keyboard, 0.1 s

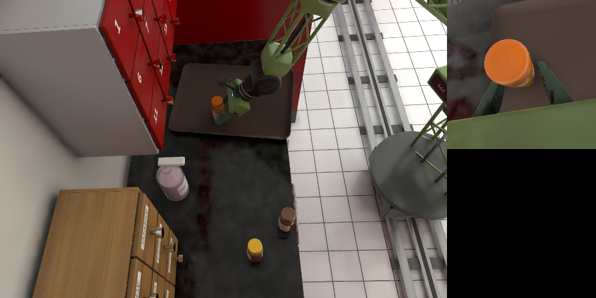R -102 1000 717, -68 73 -4, -6 0 100, 60. Camera 1030, -7 86 50, 100 8 0

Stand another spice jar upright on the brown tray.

> d2 r5 z20
